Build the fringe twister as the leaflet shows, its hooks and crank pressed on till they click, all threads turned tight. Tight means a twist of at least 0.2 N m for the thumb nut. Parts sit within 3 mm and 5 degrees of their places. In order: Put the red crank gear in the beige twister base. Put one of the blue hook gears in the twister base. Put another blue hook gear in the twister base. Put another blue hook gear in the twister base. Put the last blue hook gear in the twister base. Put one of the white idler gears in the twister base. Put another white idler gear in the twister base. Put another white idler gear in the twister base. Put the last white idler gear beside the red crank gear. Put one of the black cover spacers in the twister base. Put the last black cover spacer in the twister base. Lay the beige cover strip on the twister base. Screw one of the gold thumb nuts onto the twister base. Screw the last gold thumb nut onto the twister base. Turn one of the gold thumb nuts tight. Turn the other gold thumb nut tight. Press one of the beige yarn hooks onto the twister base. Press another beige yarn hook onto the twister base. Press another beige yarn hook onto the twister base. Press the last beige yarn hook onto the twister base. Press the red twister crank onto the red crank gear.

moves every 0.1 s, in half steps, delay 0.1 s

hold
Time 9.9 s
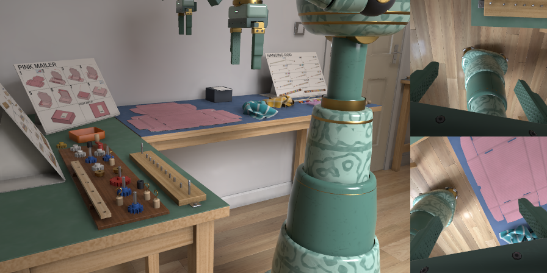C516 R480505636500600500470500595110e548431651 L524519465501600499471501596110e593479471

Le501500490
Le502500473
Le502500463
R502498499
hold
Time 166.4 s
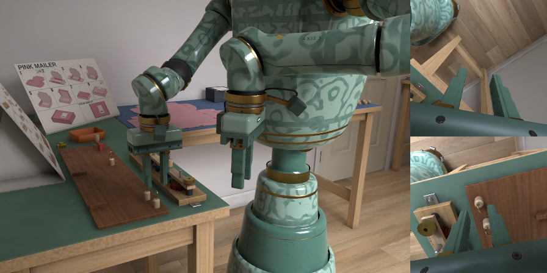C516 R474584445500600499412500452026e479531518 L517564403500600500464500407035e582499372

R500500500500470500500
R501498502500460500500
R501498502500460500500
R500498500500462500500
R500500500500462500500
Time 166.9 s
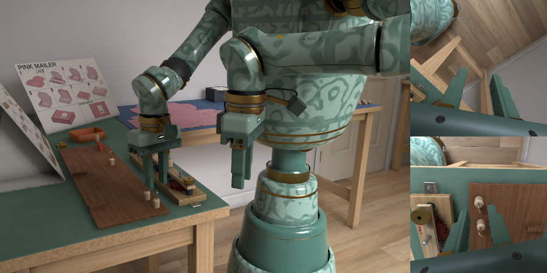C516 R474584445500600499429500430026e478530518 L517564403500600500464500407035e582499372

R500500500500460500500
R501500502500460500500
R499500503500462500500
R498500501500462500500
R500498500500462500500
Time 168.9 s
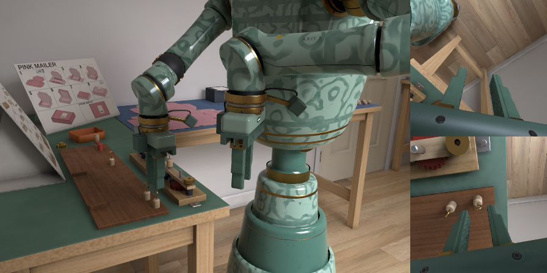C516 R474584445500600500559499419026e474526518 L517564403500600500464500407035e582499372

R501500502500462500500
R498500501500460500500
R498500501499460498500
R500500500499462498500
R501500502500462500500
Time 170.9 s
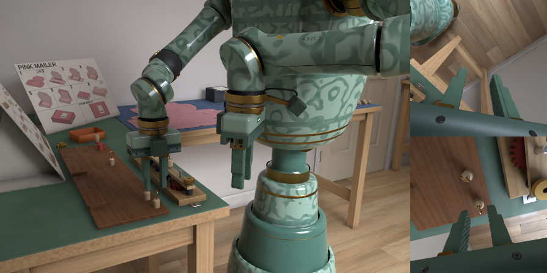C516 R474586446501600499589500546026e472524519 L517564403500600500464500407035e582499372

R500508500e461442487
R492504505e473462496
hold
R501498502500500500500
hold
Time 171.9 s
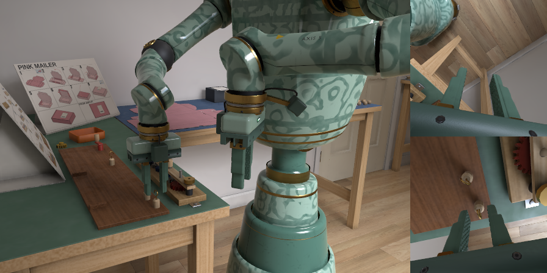C516 R474590446500600500590500544026e467517517 L517564403500600500464500407035e582499372

R503516501499512498500
hold
R498500501500500500500
hold
hold
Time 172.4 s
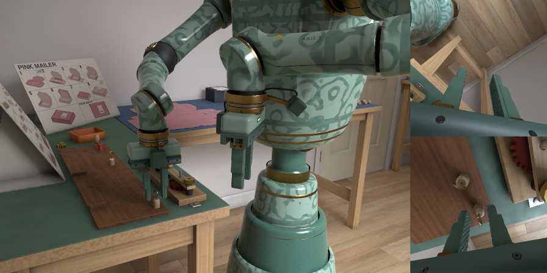C516 R474593446501600500593499537026e469519517 L517564403500600500464500407035e582499372

R503498501500500500474
hold
hold
hold
R500496500
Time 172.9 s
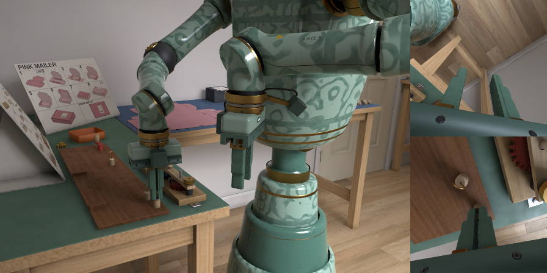C516 R474592446501600500593499537003e469519516 L517564403500600500464500407035e582499372

R500474500
R498450501
R499428506500510500500
R498420511500520500500
R499436517502530499500
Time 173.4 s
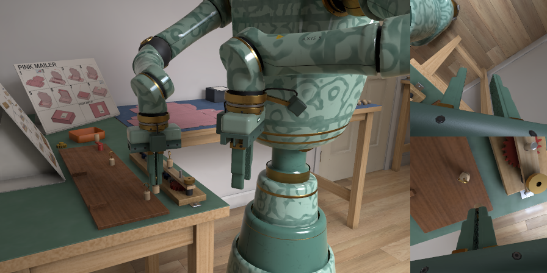C516 R474581447501600499594500533003e465515518 L517564403500600500464500407035e582499372

R498460520502536499500
R498478523502538499500
R496486524500538500500
R498490523500538500500
R498492523502540499500
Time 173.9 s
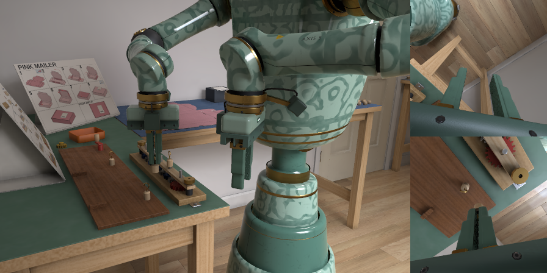C516 R473573452501600499600499501003e459510523 L517564403500600500464500407035e582499372

R498496523502540499500
R498498523500538500500
R498498523500538500500
R496498524500538500500
R498498523500538500500
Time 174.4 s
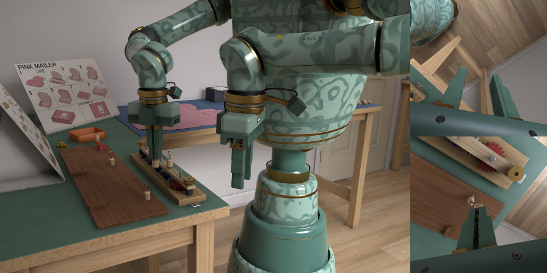C516 R473572458501600499594499466003e456509528 L517564403500600500464500407035e582499372

R498500523500538500500
R498500523502540499500
R498500523502540499500
R498498523500538500500
R498500523500538500500
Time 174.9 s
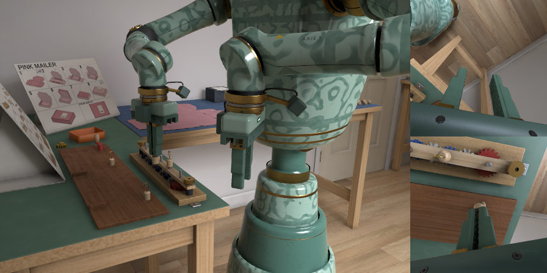C516 R472572464501600499576499435003e454508533 L517564403500600500464500407035e582499372

R498500523502538499500
R498500523502538499500
R497498521500538500500
R498498523501538502500
R498500523500538500500
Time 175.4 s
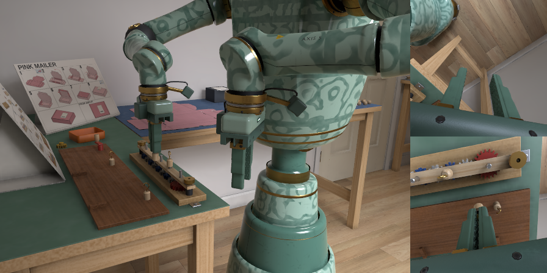C516 R471572470501600499549499413003e452507539 L517564403500600500464500407035e582499372

R498500523502538499500
R498500523502538499500
R498498523500538500500
R498498523500540500500
R498500523500538500500
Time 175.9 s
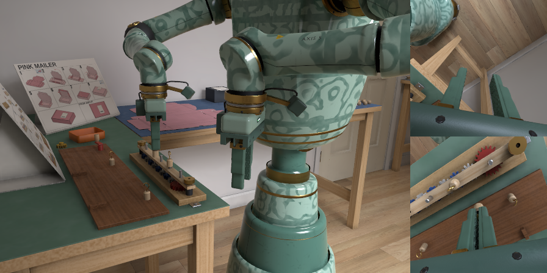C516 R471572476501600499517499401003e450505544 L517564403500600500464500407035e582499372

R496500524500538500500
R498500523500538500500
R498500523502540499500
R498500523502538499500
R498498523500538500500
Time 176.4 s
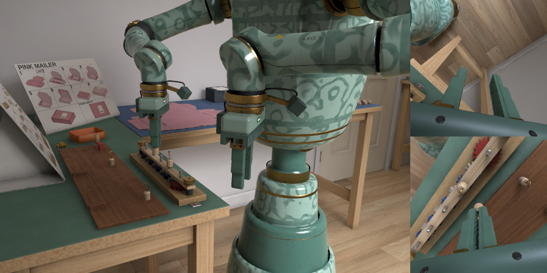C516 R470572481501600500481500402003e449504550 L517564403500600500464500407035e582499372

R498498523500538500500
R498500523500540500500
R498500523500538500500
R498500523502538499500
R498502523502538499500
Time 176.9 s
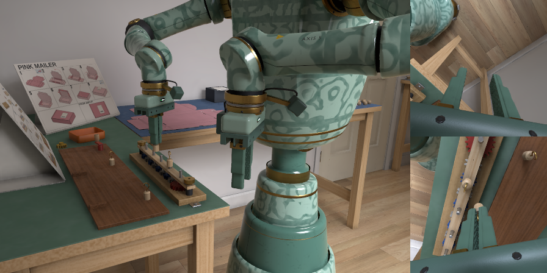C516 R469572487501600499448500414003e449503555 L517564403500600500464500407035e582499372

R498502523500538500500
R498504523500538500500
R498506523500538500500
R498510523500538500500
R498520520500536500500
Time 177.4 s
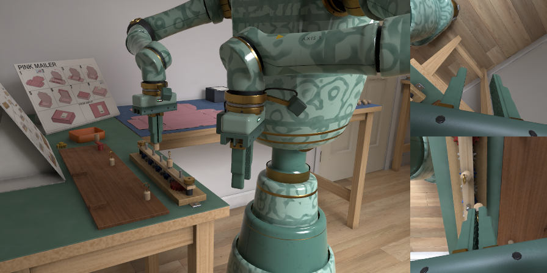C516 R469573493501600499422501437003e449502561 L517564403500600500464500407035e582499372

R497528518500530500500
R498520511501516502500
R500506504500506500500
hold
R500500500500500500500
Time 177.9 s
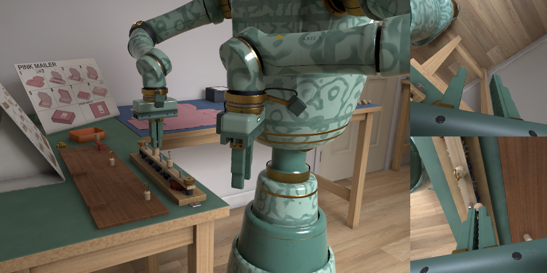C516 R468577496501600500412501452003e450504564 L517564403500600500464500407035e582499372

R501500502
R510502508
R519504514501500502500
R517506513
R509506506
R502508503
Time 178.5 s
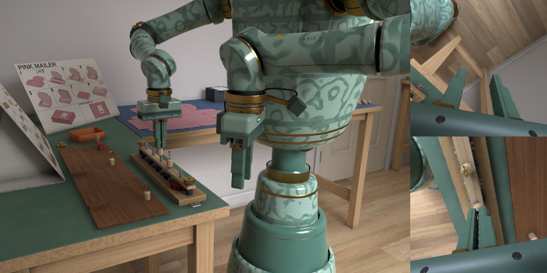C516 R471578498500600500412500452003e450505565 L517564403500600500464500407035e582499372

R501512502
R500512500
R500510500
hold
hold
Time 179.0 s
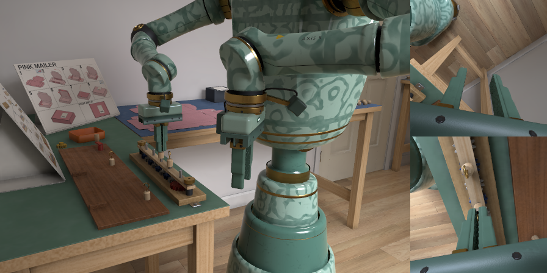C516 R471581498500600500412500452003e451506565 L517564403500600500464500407035e582499372

hold
R500506500
R500514500
R503516501
R501520502
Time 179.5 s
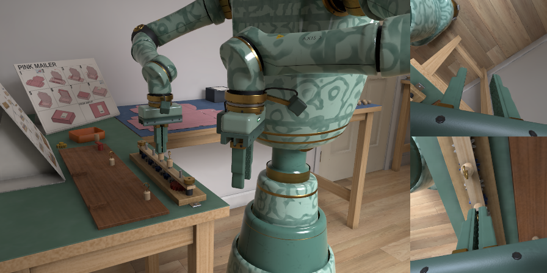C516 R471582498500600500412500452003e451507565 L518564403500600500464500407035e582499372

R500520500
hold
hold
R501510502
R501502502
R501496502
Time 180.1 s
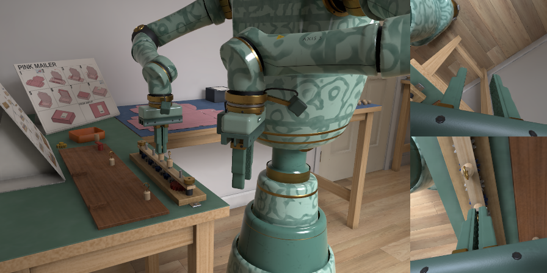C516 R471582498500600500412500452003e451507565 L518564403500600500464500407035e582499372

R500492500
R500492500
hold
hold
R500494500500500500523
hold
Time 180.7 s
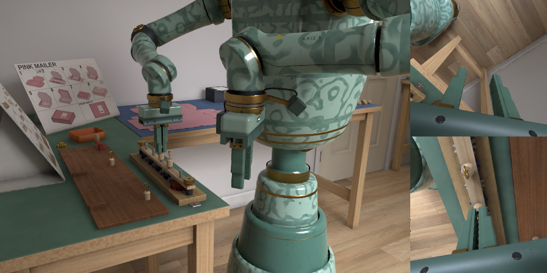C516 R471582498501600500412501452005e451507565 L517564403500600500464500407035e582499372

hold
hold
R501486502
R500460500500498500500
R492444503500490500500
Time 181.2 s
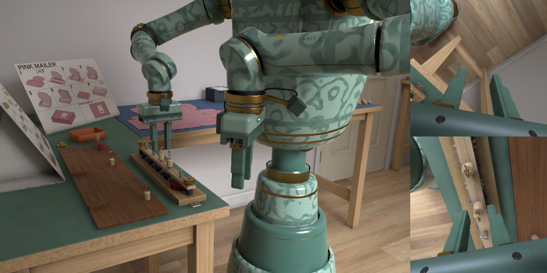C516 R471579498501600500412501452026e451506565 L517564403500600500464500407035e582499372

R481442507500476500500
R474452512500466500500
R471468514500462500500
R470484512500462500500
R470492512502462499500
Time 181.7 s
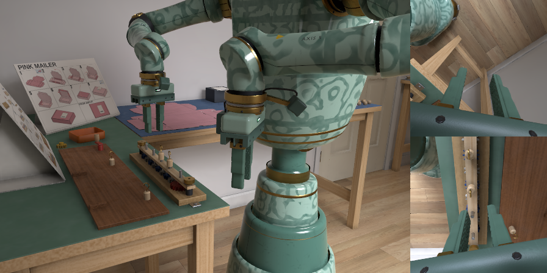C516 R466567501501600500427500432026e449498569 L517564403500600500464500407035e582499372

R468496513503462501500
R470498512500464500500
R470498512500464500500
R471498514500462500500
R471500514500462500500
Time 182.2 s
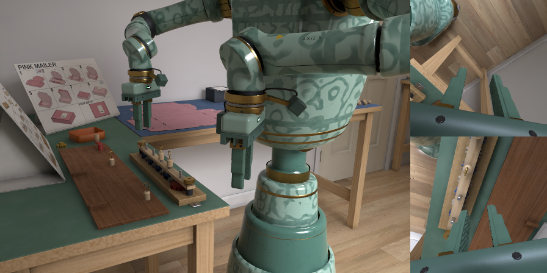C516 R457567504501600500454501411026e449496574 L517564403500600500464500407035e582499372

R470500512500464500500
R470500512500464500500
R470498512500462500500
R471500514500462500500
R470500512499462503500
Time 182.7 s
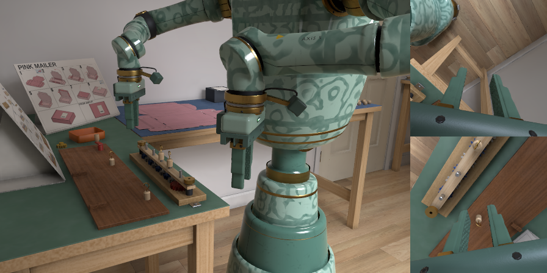C516 R450567507501600500483501401026e450496577 L517564403500600500464500407035e582499372

R470500512498462501500
R470498512500464500500
R470498512500464500500
R470498512500462500500
R471500514500462500500
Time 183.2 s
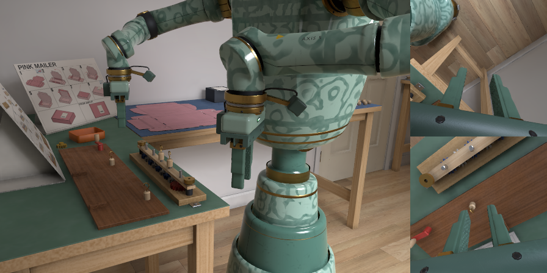C516 R441567510501600500521500402026e451496580 L517564403500600500464500407035e582499372

R471504514500462500500
R470510512500464500500
R470516512500464500500
R473534510501466502500
R479562508499472503500
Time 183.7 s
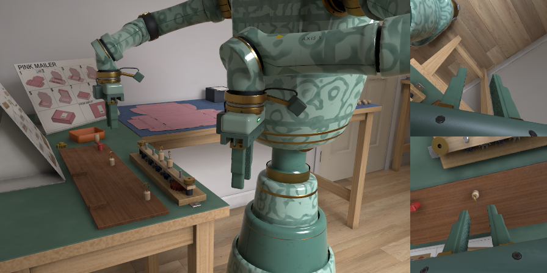C516 R433569513501600500552500415026e452497581 L517564403500600500464500407035e582499372

R487574506498482501500
R493564504
R498540501500498500500
hold
R501502502
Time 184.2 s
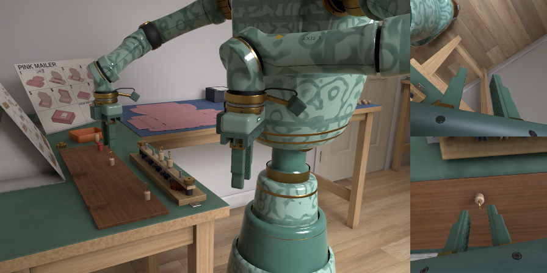C516 R431584514501600500561500421026e454504579 L517564403500600500464500407035e582499372

hold
hold
R504518500
R509536499498500501500
R507542500
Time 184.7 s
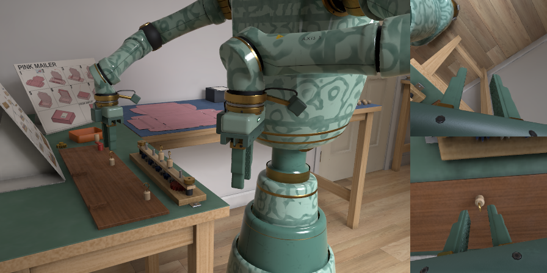C516 R432586515501600500561500421026e454505579 L517564403500600500464500407035e582499372

R503536501
R500522500
R500506500
hold
hold
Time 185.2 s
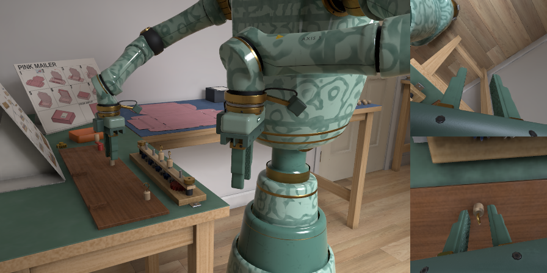C516 R432593514501600500561499421026e455509577 L517564403500600500464500407035e582499372

R500500500500500500474
hold
hold
hold
R501494502
R501474502
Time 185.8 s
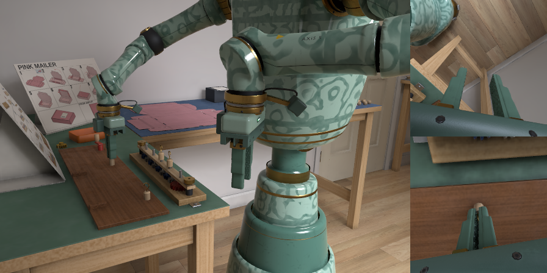C516 R432593514500600500561499421003e455509577 L517564403500600500464500407035e582499372

R502452499500502500500
R508436497500512500500
R515432498500524500500
R518446498500532500500
R522468498502536499500
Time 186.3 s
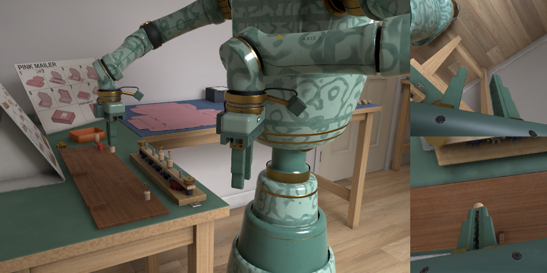C516 R433581514500600499554499416003e454503581 L517564403500600500464500407035e582499372

R522482498502538499500
R522488498500538500500
R524492497500538500500
R524494497500538500500
R523496495499538498500
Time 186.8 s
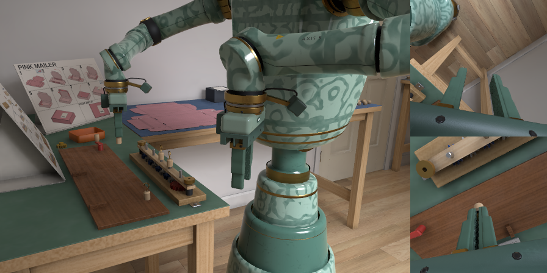C516 R439575513500600500523500403003e454501582 L517564403500600500464500407035e582499372

R521498496499536498500
R522500498500536500500
R524498497500536500500
R524498497500538500500
R523500495500538500500
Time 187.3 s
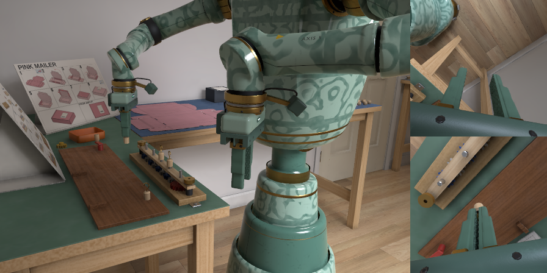C516 R444575512500600500493500400003e454501582 L517564403500600500464500407035e582499372

R521500496500538500500
R522500498499536498500
R522500498499538498500
R522500498500538500500
R523500495500538500500
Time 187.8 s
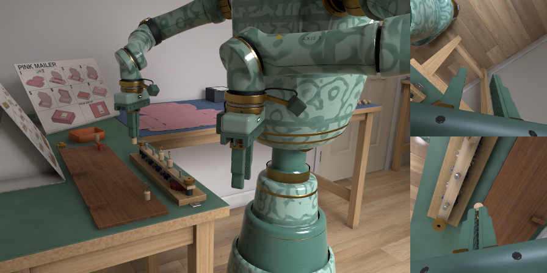C516 R451575511500600499457499410003e454501582 L517564403500600500464500407035e582499372

R523500495500536500500
R522500498500536500500
R522500498500538500500
R522502498500538500500
R521506496500536500500
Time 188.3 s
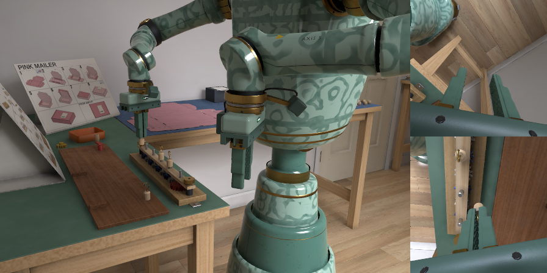C516 R456575510500600500429500430003e454502581 L517564403500600500464500407035e582499372

R521512496500534500500
R519514497499530498500
R512510500500518500500
R504504500500508500500
hold
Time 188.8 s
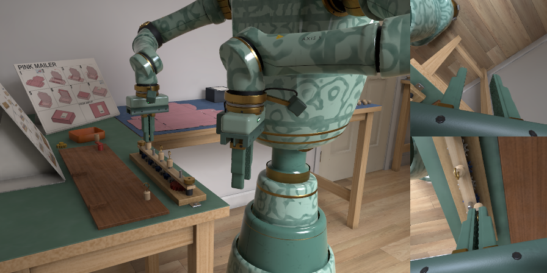C516 R461577509500600500412500452003e454504580 L517564403500600500464500407035e582499372

hold
R510500508
R520502516
R517504515
R509506506
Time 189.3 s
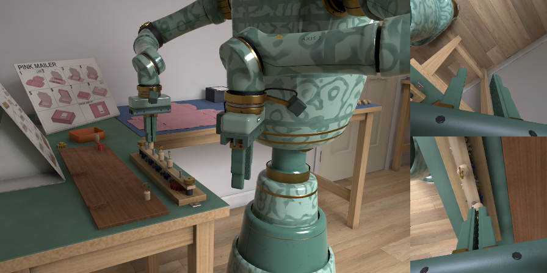C516 R463578511500600500412500452003e455505581 L517564403500600500464500407035e582499372

R503508501502500499500
R500512500
R501512502
R501512502
R500508500
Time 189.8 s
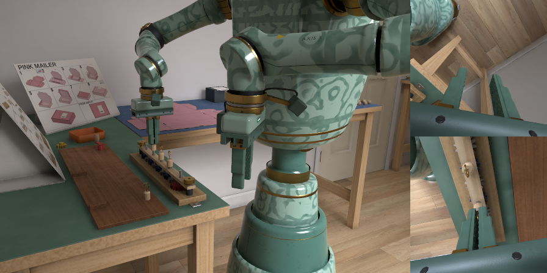C516 R464580512501600500412501452003e455506581 L518564403500600500464500407035e582499372

hold
hold
R500506500
R500514500
R500516500
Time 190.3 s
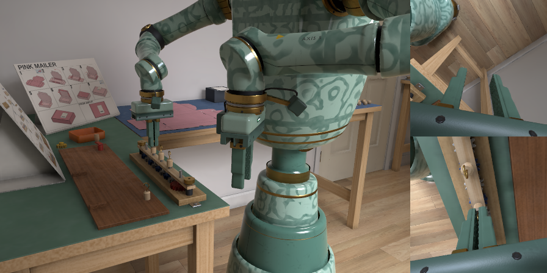C516 R464582512501600500412501452003e455506581 L517564403500600500464500407035e582499372

R501518502
hold
hold
R501510502
R501502502
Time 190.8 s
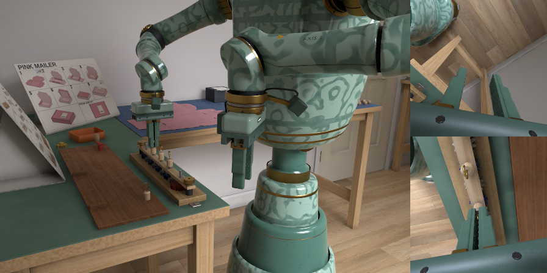C516 R464582512500600500412500452003e455507581 L518564403500600500464500407035e582499372

R500496500
R500492500
hold
hold
R500494500500500500523
hold
